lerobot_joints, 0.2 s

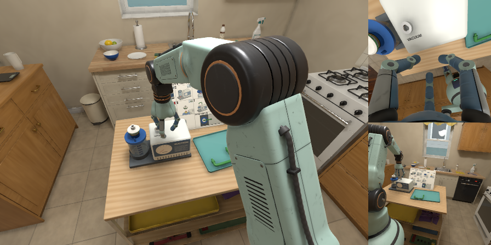R joints -8 24 86 1 65 154, 520 82 231, -3 2 -100, -83 -56 1, 44, tips 0 -30 146, 26 15 147, -26 15 146. Torso joints 305. Base. Camera 48 180 704, 69 -27 -67, -36 -93 0
{"j1.pos": -8.4, "j2.pos": 24.2, "j3.pos": 86.2, "j4.pos": 0.5, "j5.pos": 65.3, "j6.pos": 154.1, "grip.pos": 31, "thumb_x.pos": 0.0, "thumb_y.pos": -30.0, "thumb_z.pos": 146.3, "index_x.pos": 25.6, "index_y.pos": 14.5, "index_z.pos": 146.6, "middle_x.pos": -26.2, "middle_y.pos": 14.7, "middle_z.pos": 146.4, "t1.pos": 305.3, "forward.pos": 0.0, "left.pos": 0.0, "turn_left.pos": 0.0}

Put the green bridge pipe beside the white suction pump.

{"j1.pos": -4.2, "j2.pos": 20.4, "j3.pos": 94.9, "j4.pos": 0.3, "j5.pos": 60.1, "j6.pos": 156.0, "grip.pos": 31, "thumb_x.pos": 0.0, "thumb_y.pos": -30.5, "thumb_z.pos": 145.8, "index_x.pos": 26.4, "index_y.pos": 15.0, "index_z.pos": 146.3, "middle_x.pos": -26.0, "middle_y.pos": 14.5, "middle_z.pos": 146.4, "t1.pos": 305.3, "forward.pos": 0.0, "left.pos": 0.0, "turn_left.pos": 0.0}
